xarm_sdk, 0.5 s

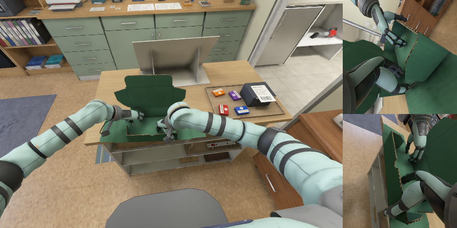R 407 -34 883, -14 -12 -98, 77 61 -18, 81, tips 14 -5 103, 18 89 104, 4 90 104. L 506 98 881, 34 -8 -94, -7 99 -11, 28, tips 13 -19 104, 18 -59 105, 4 -60 106. Base. Head -8 50. Camera 90 -11 1451, 60 -9 -79, -14 -99 1
right.set_servo_cartesian([406.9, -34.5, 883.0, -169.6, 0.5, 128.7])
right.set_gripper_position(850)
right.move_thumb(13.7, -5.5, 103.2)
right.move_index(18.3, 88.9, 104.1)
right.move_middle(3.6, 89.9, 104.5)
left.set_servo_cartesian([505.6, 98.1, 881.1, -173.3, 19.6, -173.9])
left.set_gripper_position(298)
left.move_thumb(12.8, -18.7, 104.2)
left.move_index(18.2, -59.3, 105.3)
left.move_middle(3.6, -59.8, 105.6)
base.move(0.0, 0.0, 0.0)
head.move(-7.9, 49.9)

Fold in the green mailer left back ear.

right.set_servo_cartesian([404.2, -35.4, 872.6, -167.0, -0.1, 129.1])
right.move_thumb(13.2, -4.8, 103.3)
right.move_middle(5.5, 90.9, 107.5)
left.set_servo_cartesian([489.7, 147.7, 883.7, -172.7, 15.9, -174.2])
left.set_gripper_position(297)
left.move_index(17.7, -59.4, 105.0)
left.move_middle(3.5, -60.0, 105.9)
base.move(0.1, 0.0, 0.0)
head.move(-7.8, 49.9)
